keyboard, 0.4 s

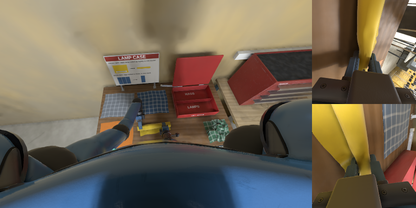R 67 890 246, -7 70 71, -7 -71 70, 29. L -132 890 233, 8 71 -70, 8 -71 -70, 24. Base. Head -6 63. Camera 920, 0 89 46, 100 0 0

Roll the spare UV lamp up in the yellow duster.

R> d1 r4 s4 z15 L> x8
